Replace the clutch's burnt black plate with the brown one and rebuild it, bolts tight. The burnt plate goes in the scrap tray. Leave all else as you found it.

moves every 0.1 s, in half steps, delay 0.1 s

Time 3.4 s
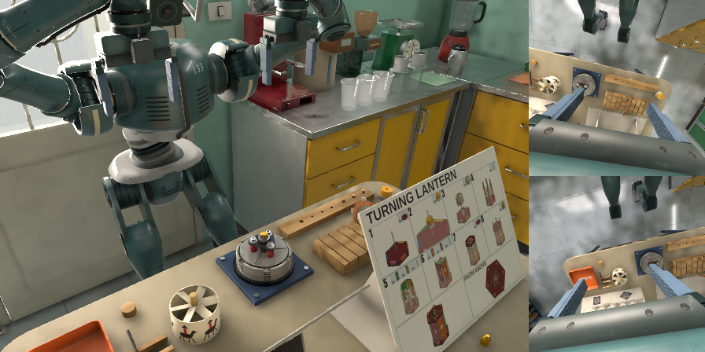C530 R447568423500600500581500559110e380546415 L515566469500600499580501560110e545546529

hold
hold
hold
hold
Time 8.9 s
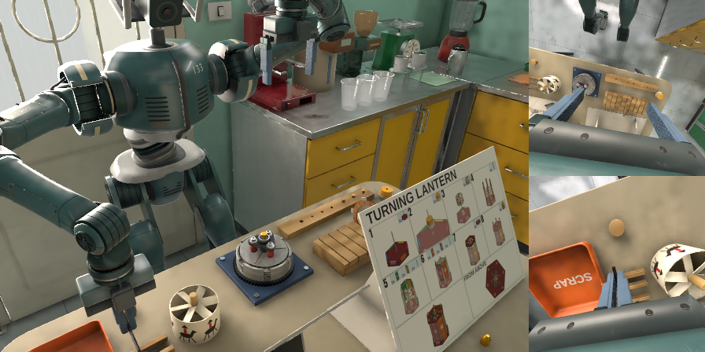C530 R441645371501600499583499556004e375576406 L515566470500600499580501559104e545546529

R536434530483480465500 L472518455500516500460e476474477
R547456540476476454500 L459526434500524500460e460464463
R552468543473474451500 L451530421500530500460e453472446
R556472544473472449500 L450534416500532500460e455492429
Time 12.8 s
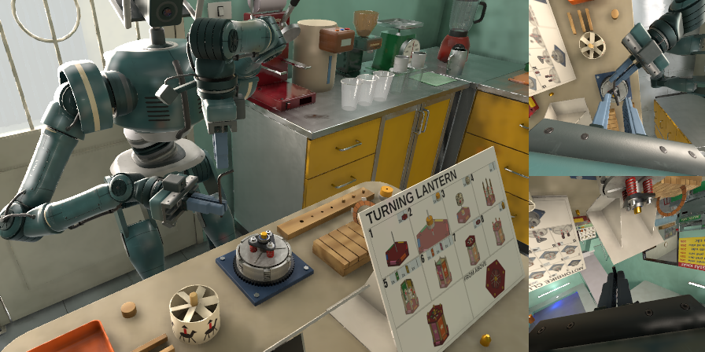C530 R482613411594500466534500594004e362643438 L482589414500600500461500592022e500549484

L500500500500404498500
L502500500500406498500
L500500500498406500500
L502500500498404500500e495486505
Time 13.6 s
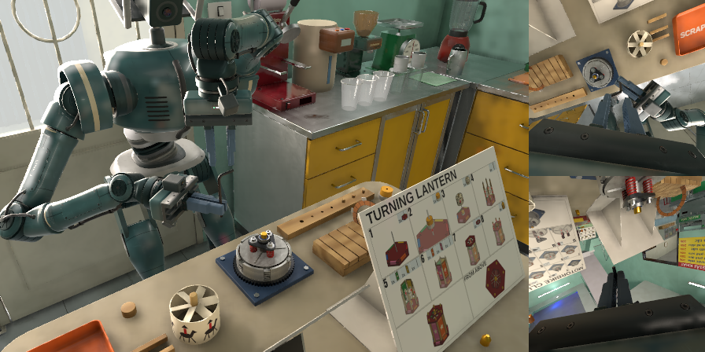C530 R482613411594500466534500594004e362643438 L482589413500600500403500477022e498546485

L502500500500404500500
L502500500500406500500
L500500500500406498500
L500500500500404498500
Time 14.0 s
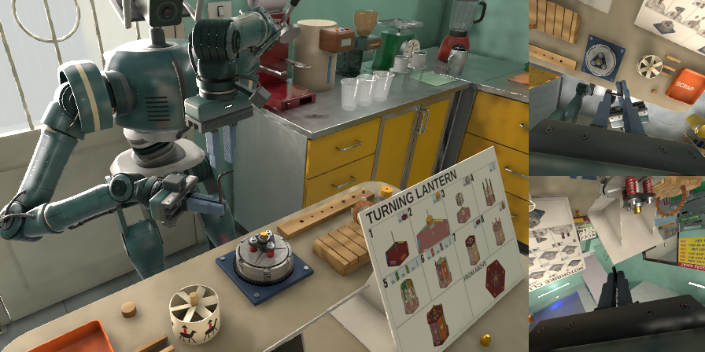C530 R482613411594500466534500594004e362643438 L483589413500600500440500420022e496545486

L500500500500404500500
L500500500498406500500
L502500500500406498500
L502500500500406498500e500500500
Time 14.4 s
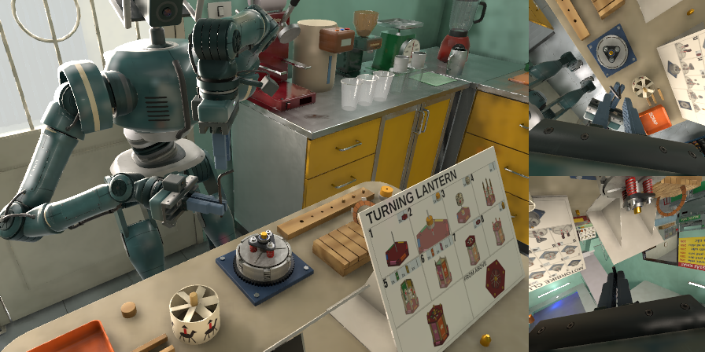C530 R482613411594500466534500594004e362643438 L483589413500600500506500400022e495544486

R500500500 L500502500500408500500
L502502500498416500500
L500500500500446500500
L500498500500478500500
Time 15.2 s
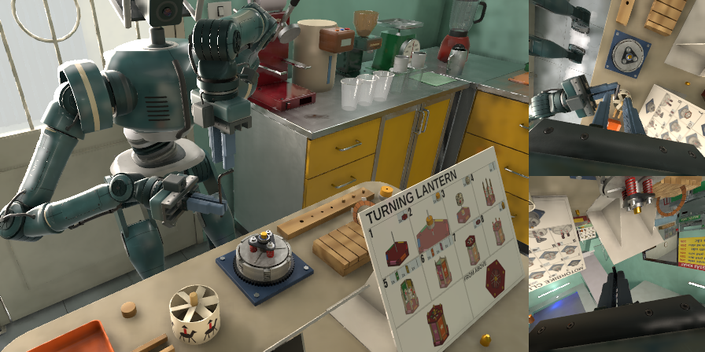C530 R482613411594500466534500594004e362643438 L483589413500600500567500426022e495543486

hold
L498518499
L495534497
L496542499
L498540500
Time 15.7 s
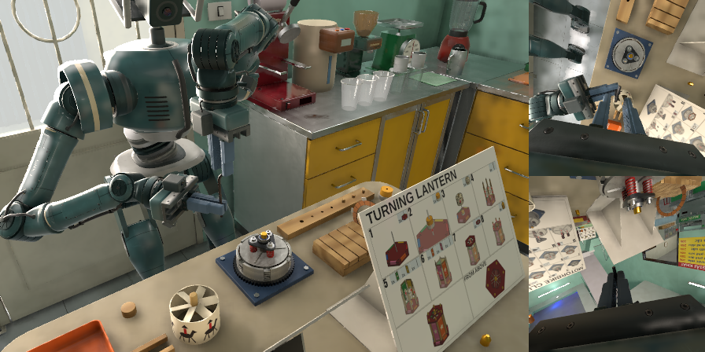C530 R482613411594500466534500594004e362643438 L482594413500600500567500426022e496544486

L500536500
L500532500
L500520500
hold
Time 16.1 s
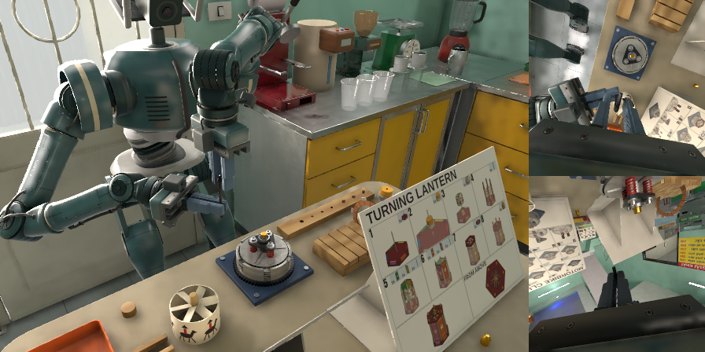C530 R482613411594500466534500594004e362643438 L482601413500600500567500426022e498545486

hold
L500498500500500500478
hold
hold
hold
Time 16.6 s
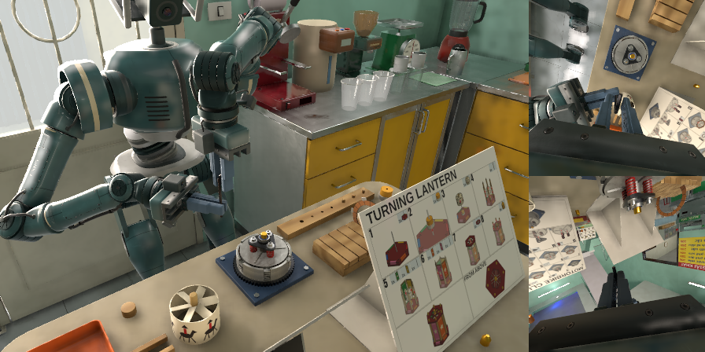C530 R482613411594500466534500594004e362643438 L482601413500600500567500426008e498545486

hold
hold
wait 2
R500500500500500500520
hold
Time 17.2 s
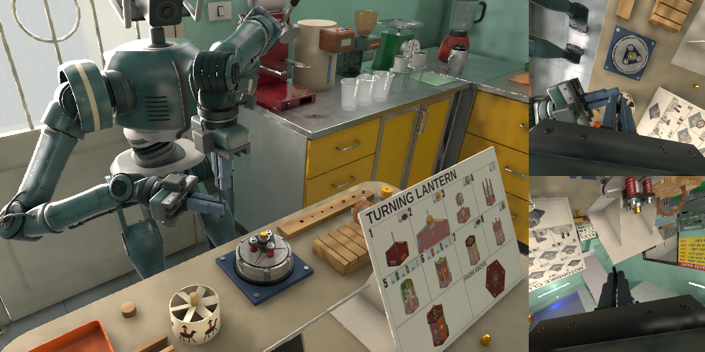C530 R482613411594500466534500594007e362643438 L482601413500600500567500426005e498545486

hold
hold
hold
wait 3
R487500505
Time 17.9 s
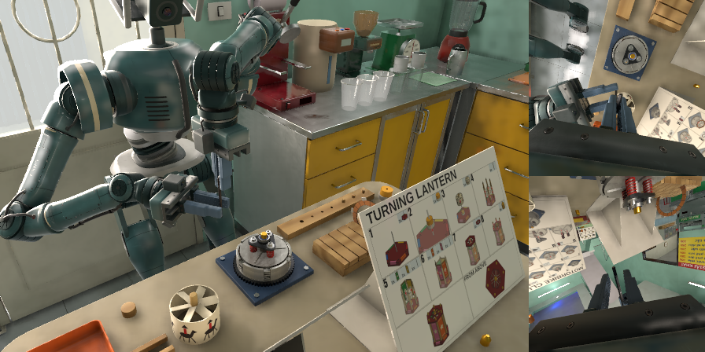C530 R482613411594500466534500594024e362643438 L482601413500600500567500426005e498545486

R462500514
R443504512508506506500e450492523 L498500500
R435510504523514517500
R442514490535522526540 L502502501500522500500
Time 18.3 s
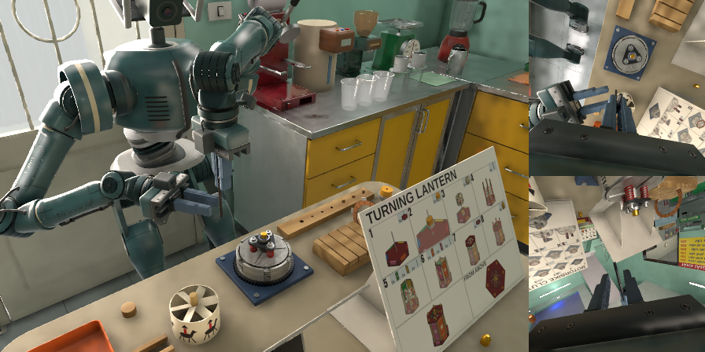C530 R473614413593505464537497593024e353641442 L482601413500600500567500426005e498545486

R455518478541528533540 L507506502500562502500
R467520473544530536540 L510510506500592502500
R474520469546532536532 L510510506500604500500
R474518471546532536500e576484442 L510508506500608500500
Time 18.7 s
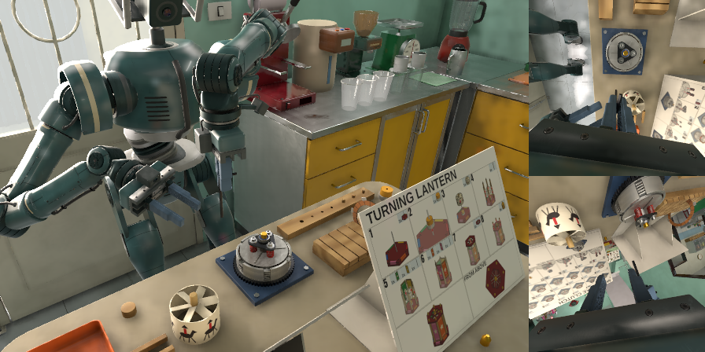C530 R464618408579538453557482580049e359637433 L483602414500600500525500403005e502547486

R475518473546530536500e581478445 L510510508502608500500
R473516476546530536500e567460440 L510510508500608500500
R471516476545530538500e547434434 L510510506500608500500
R471514476545530538500e530420437 L510508506500608500500
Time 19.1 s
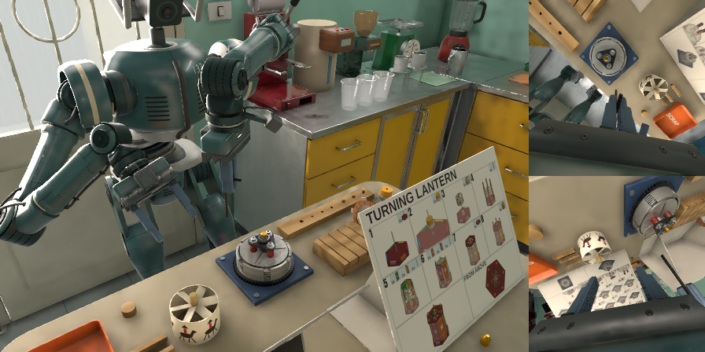C530 R459621403555571456578476557067e373629420 L485604415500600500448500415005e507549487

R472514478544530536500e522418447 L510510506500608502500
R470512481546530536500e520424458 L510510506500608502500
R471510483546530536500e520428466 L510510508500608500500
R473508482544530534500e522432472 L508510508500608500500
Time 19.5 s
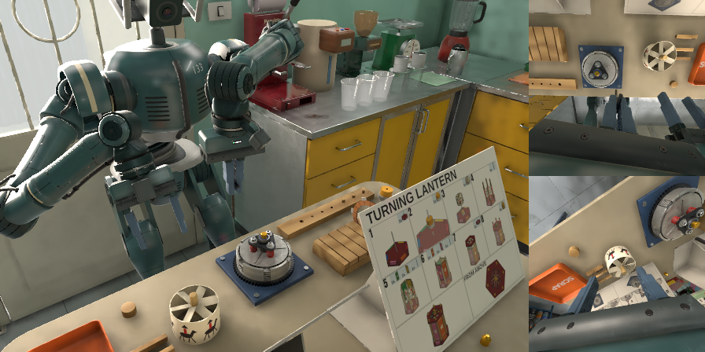C530 R453624398524594475594484531067e378612410 L488606416500600500403500477005e512552487

R473508482544530534500e519434477 L510510508502608500500
R478506487533522527500e510444483 L510510506502608500500
R490502492517510512500 L510508506500608502500
L508508506500608502500
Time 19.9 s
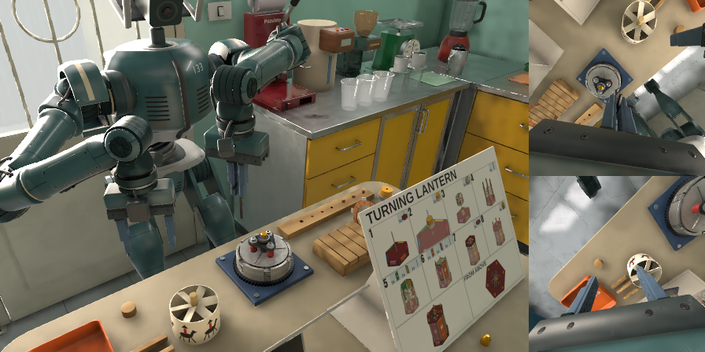C530 R448626395500600500599500511067e380601407 L490608418500600500415500553005e516556488

L508508506500608500500
R500500502 L510510508500608500500
L510510508500608502500
L510510506502608501500
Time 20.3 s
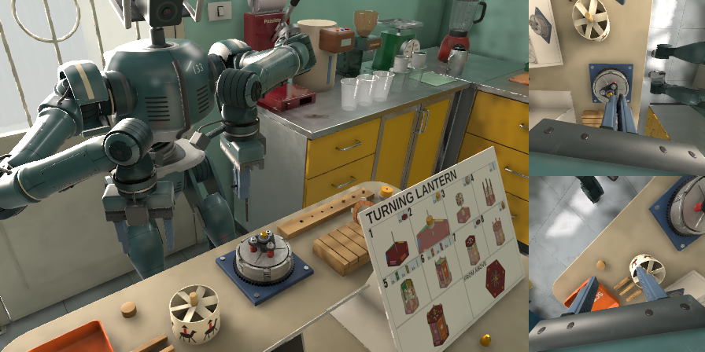C530 R448626395500600501599500511067e380601407 L492610419500600500479500598005e520560488

L510510506502608500500
L510512506500608500500
L510516508500608502500e516512506
L508524506500590502500
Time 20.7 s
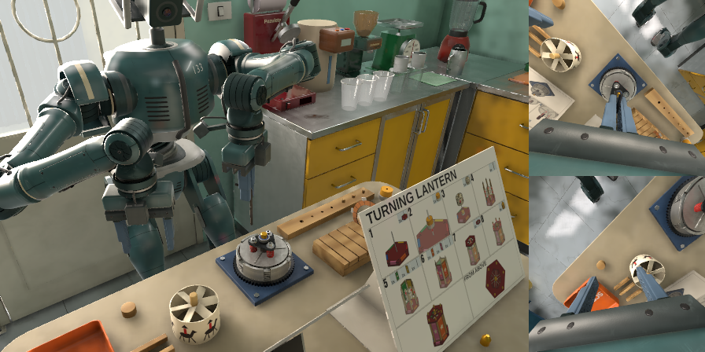C530 R448626395500600500599500511067e380601407 L494613421500600500555500584005e523563489

L503536503500556500500
L500534502500526500500
L502520501
R500500500 L502504500
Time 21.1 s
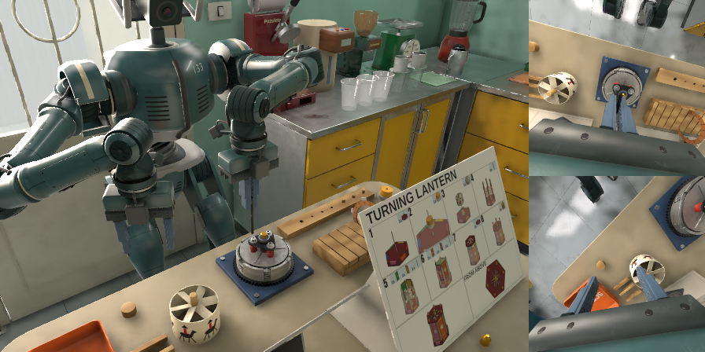C530 R448626395500600500599500511067e380601407 L495619421500600500581500559005e525567489

hold
hold
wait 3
L500502500
L504506501
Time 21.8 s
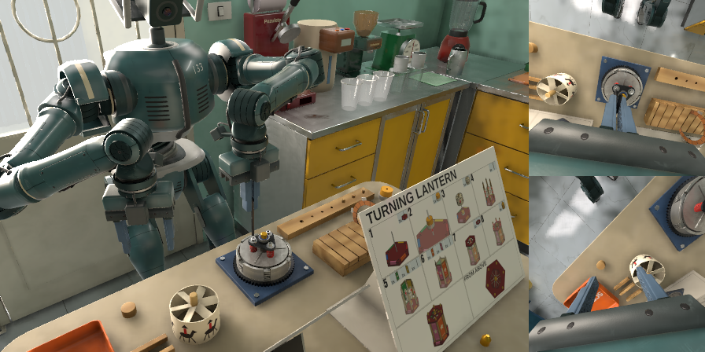C530 R448626395500600500599500511067e380601407 L495619421500600500581500559005e525567489

L507508502
L504508501
L500506500
L498504500
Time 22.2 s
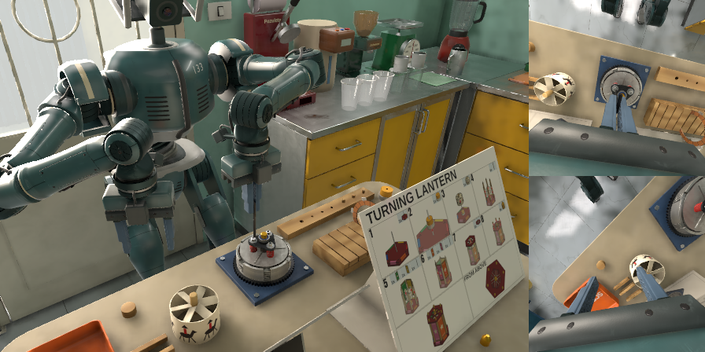C530 R448626395500600500599500511067e380601407 L496621421500600500581500559005e526567489

L500504500
L500504500
L500504500
L500506500
L500500500
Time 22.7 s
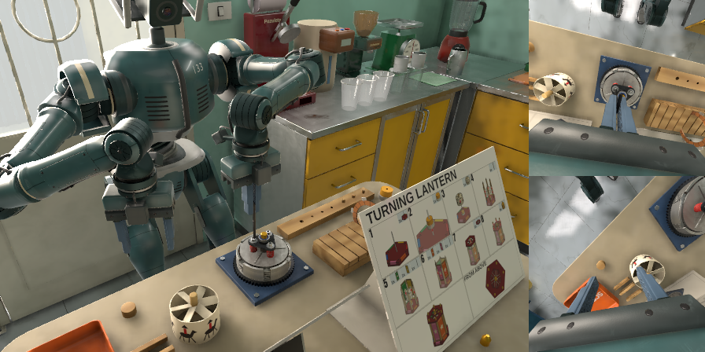C530 R448626395500600500599500511067e380601407 L496621422500600500581500559005e526568489

hold
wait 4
L498498500
L496496499
hold
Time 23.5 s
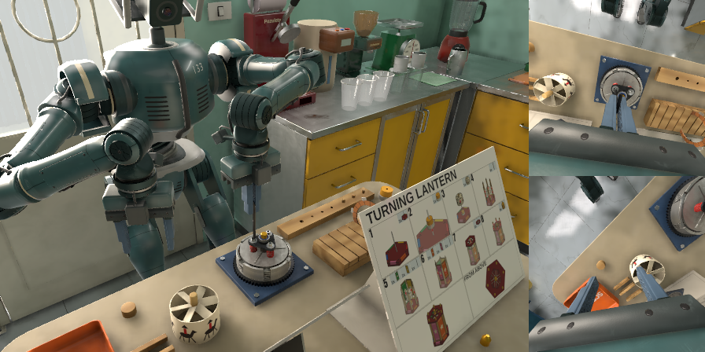C530 R448626395500600500599500511067e380601407 L495621421500600500581500559005e526567489

hold
L500502500
L500504500
L500506500
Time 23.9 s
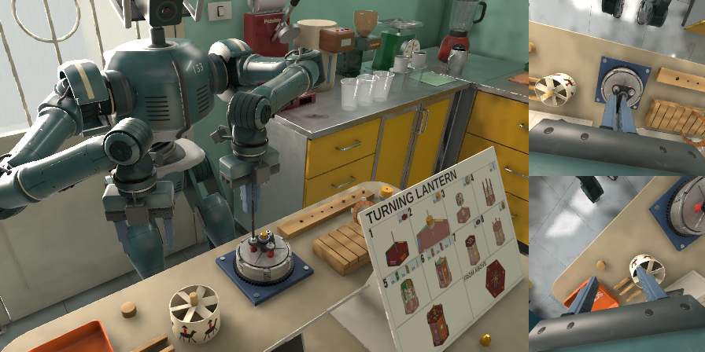C530 R448626395500600500599500511067e380601407 L495621421500600500581500559005e525568489

L500506500
L500506502
L500506502
hold
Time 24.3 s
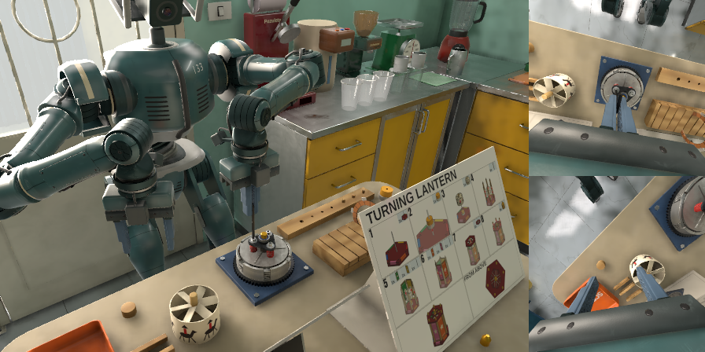C530 R448626395500600500599500511067e380601407 L495622421500600500581500559005e526568489

hold
L500502498500484500500
L498502499500464500500
L498502499500452500500
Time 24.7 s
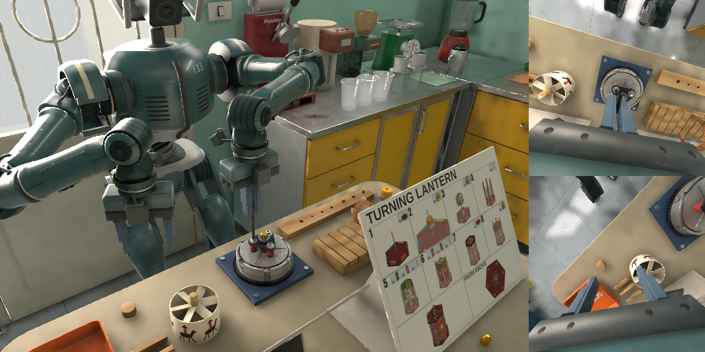C530 R448626395500600500599500511067e380601407 L495622421500600500573500568005e526568489

L497502497500444500500
L497502497502432500500
L499502494502420500500
L499502494500404498500
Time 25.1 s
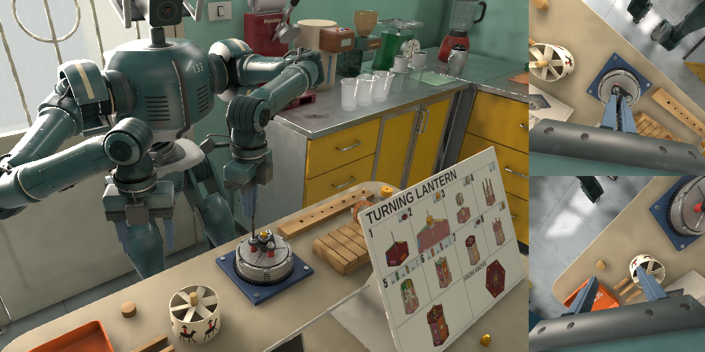C530 R448626395500600500599500511067e380601407 L494622420500600500534500594005e524567489

L500502494500390498500
L502502493500386500500
L504502493500384500500e489484497
L504502493501384498500
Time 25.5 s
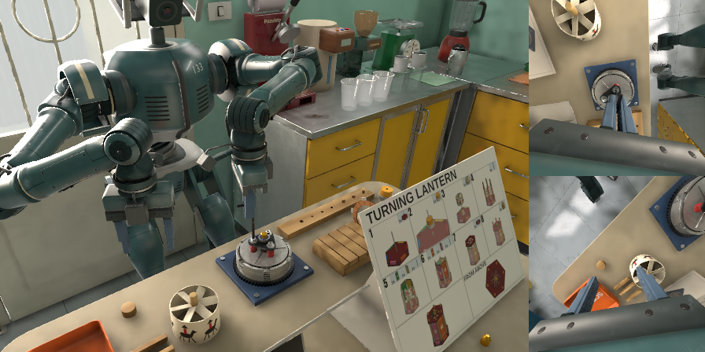C530 R448626395500600500599500511067e380601407 L495622419499600499455500589005e523565488

L507502494501384498500
L507502496500384498500
L508502498500384500500
L508502500500386500500
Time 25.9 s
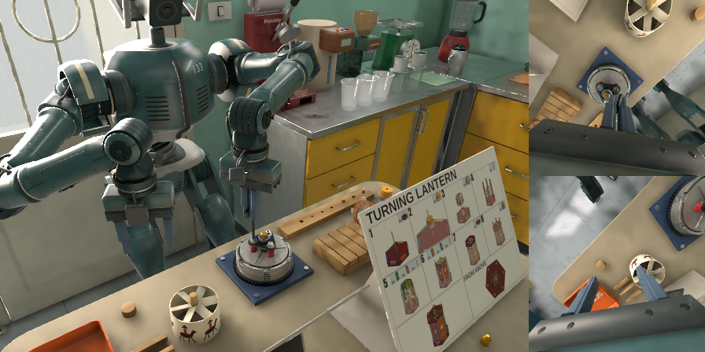C530 R448626395500600500599500511067e380601407 L496622418500600499403500525005e521562488

L509502502502386500500
L509502504501384498500
L507502504501384498500e490478502
L508502506500386498500
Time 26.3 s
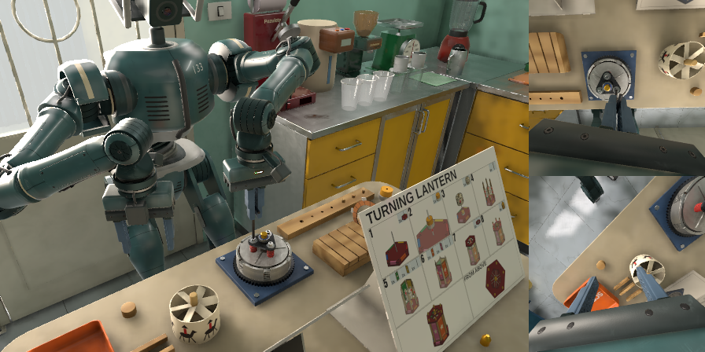C530 R448626395500600500599500511067e380601407 L497622418500600500417500444005e520559489

L506502507500386500500
L506502507500384500500
L504502507501384498500
L502502508501384498500
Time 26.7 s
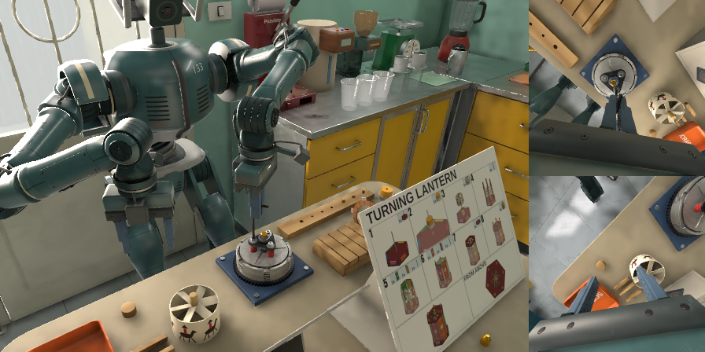C530 R448626395500600500599500511067e380601407 L498622420500600500487500401005e519555490

L500502508500386498500
L500502508500386498500
L500500506502394500500
L499494504502440500500
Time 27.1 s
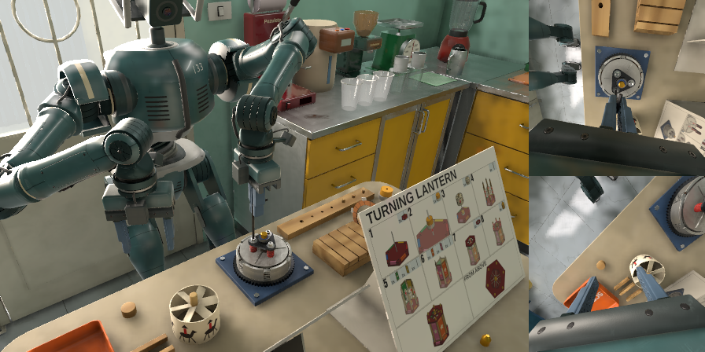C530 R448626395500600500599500511067e380601407 L498622421500600500563500422005e517551491

L502488500500498500500
L503486497500558500500
L503492495500598500500e505512497
L502500491500616500500
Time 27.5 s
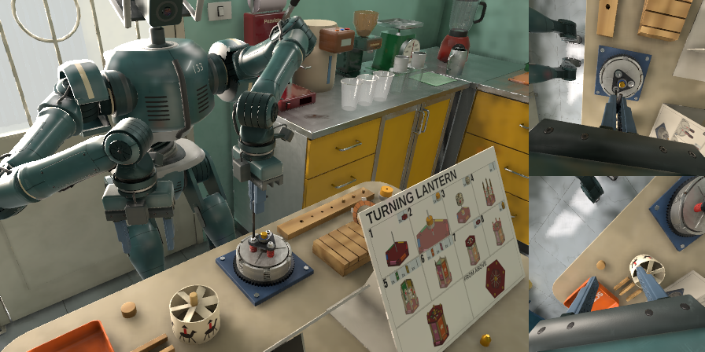C530 R448626395500600500599500511067e380601407 L498620421500600500536500407005e518551491

L500500490500618500500
L498500492500620500500
L496500493500620500500
L496500493500620502500
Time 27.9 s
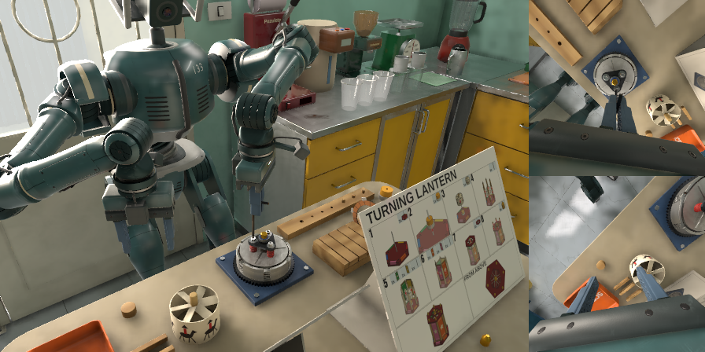C530 R448626395500600500599500511067e380601407 L498620419500600500452500412005e520556489

L494500493500620502500
L493500496500620500500
L491500498500618500500
L491500498500618500500
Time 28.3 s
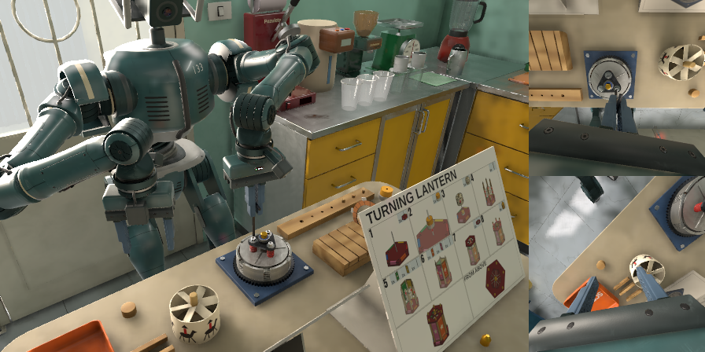C530 R448626395500600500599500511067e380601407 L497620418500600500402500480005e520561488

L492500500500620502500e501508498
L492500502500620502500
L491500504500620502500
L493502506500620500500
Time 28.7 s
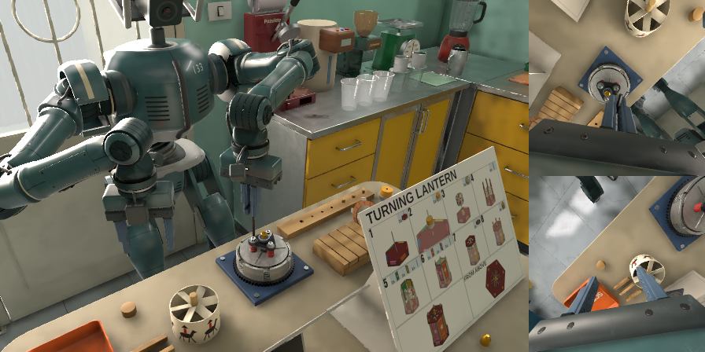C530 R448626395500600500599500511067e380601407 L495620418500600500422500563005e521563488

L496500507500620500500
L498500507500620500500
L498500507500618502500
L500500508502618501500
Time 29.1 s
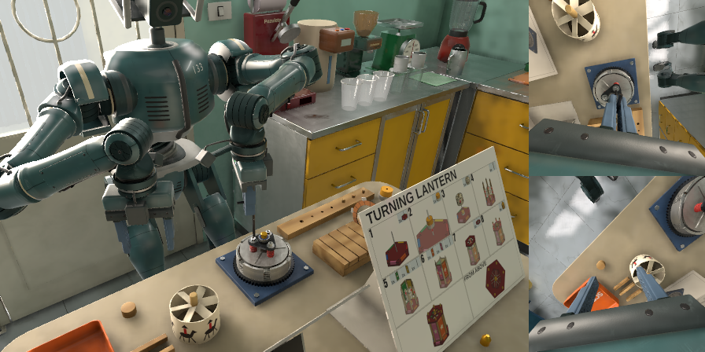C530 R448626395500600500599500511067e380601407 L494620420500600500498500600005e523566488

L502500510500620500500
L504500507500620500500e510504506
L506500507500620500500e507502502
L505500505502620500500
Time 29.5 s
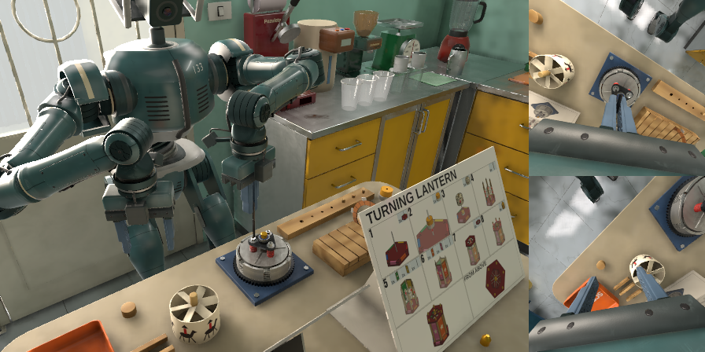C530 R448626395500600500599500511067e380601407 L495620421500600500576500565005e525567489

L505500505500612500500
L504502501500570500500
L502504500500526500500
L500504500
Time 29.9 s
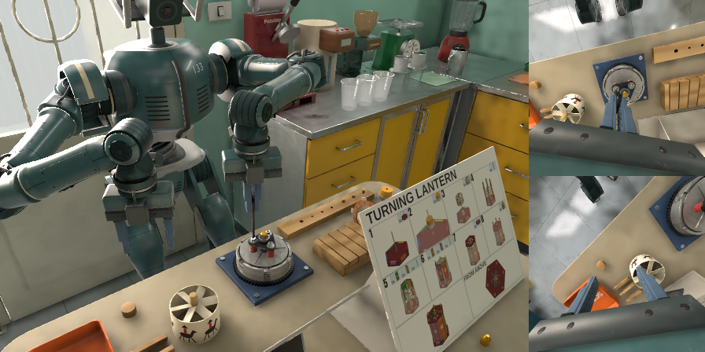C530 R448626395500600500599500511067e380601407 L496621422500600500598500518005e527569490

L500506500500500500500
L500506500
L500508500
hold
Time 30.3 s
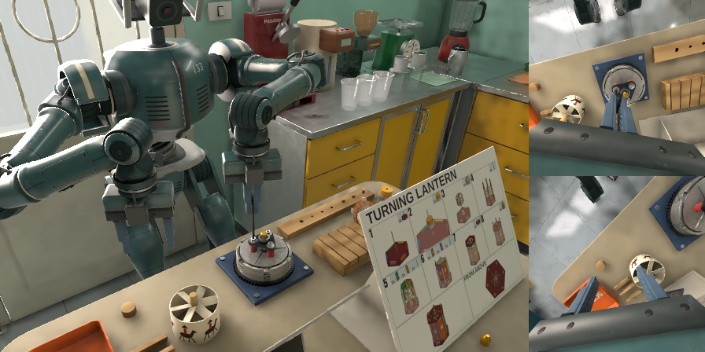C530 R448626395500600500599500511067e380601407 L496622422500600500598500517005e527569490

hold
L498500499500450500500
L493500498500402500500
L493500496500380500500
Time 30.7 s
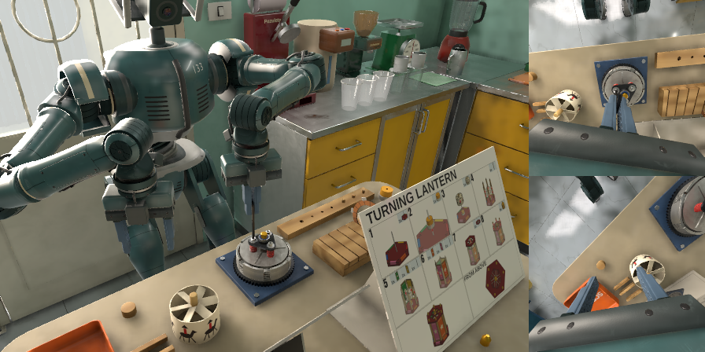C530 R448626395500600500599500511067e380601407 L495622422500600500587500550005e526569489

L495500495500378500500
L497500495500378500500e488484495
L499500494500378498500
L500500494500378498500
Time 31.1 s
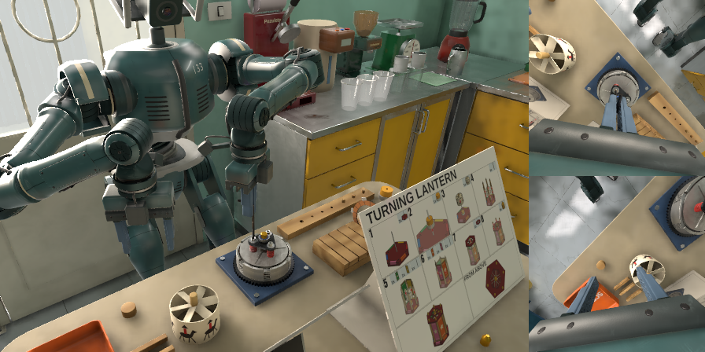C530 R448626395500600500599500511067e380601407 L494622420500600500516500599005e524566489

L502500493502380500500
L504500493502378500500
L507502494501378498500
L507502496500378498500
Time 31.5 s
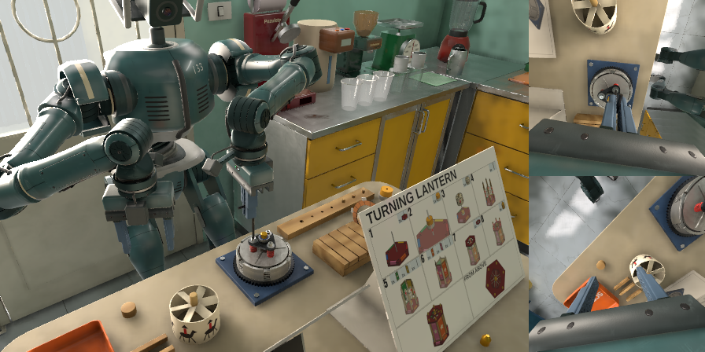C530 R448626395500600500599500511067e380601407 L495622418500600500434500575005e522565488

L508502498500378498500
L508502500502378500500e492482502
L508502500502378500500
L509502502502380500500
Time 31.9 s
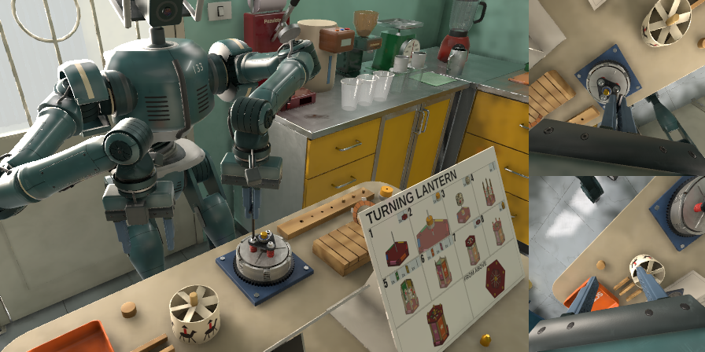C530 R448626395500600500599500511067e380601407 L496622418500600500400500495005e521561488

L509502504500378498500
L510502506500378498500
L508502506500380498500
L506502507501380498500
